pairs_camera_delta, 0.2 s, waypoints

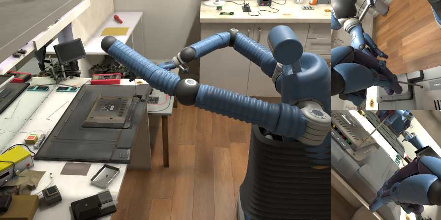R -36 -148 1913, -32 82 48, -95 -25 -20, 1, tips 17 30 144, 15 58 142, 6 34 82, -9 31 70. L -185 -166 1774, -6 77 64, -91 22 -35, 0, tips 17 -51 142, 24 -37 140, 6 -47 143, -9 -36 58. Camera 952, -3 -85 -52

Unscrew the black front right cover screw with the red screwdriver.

R: position x=+0 y=+0 z=+0 grip=+1 thumb thumb_x=-2 thumb_y=-4 thumb_z=+0 index index_x=+0 index_y=+0 index_z=+0 middle middle_x=+0 middle_y=+1 middle_z=+0 ring ring_x=+0 ring_y=+0 ring_z=-1 | L: position x=+0 y=+0 z=+3 rotation rx=+0.9 ry=-0.1 rz=+0.1 thumb thumb_x=+1 thumb_y=-24 thumb_z=-9 index index_x=-6 index_y=+10 index_z=-5 middle middle_x=-2 middle_y=+21 middle_z=-11 ring ring_x=+0 ring_y=+0 ring_z=+1
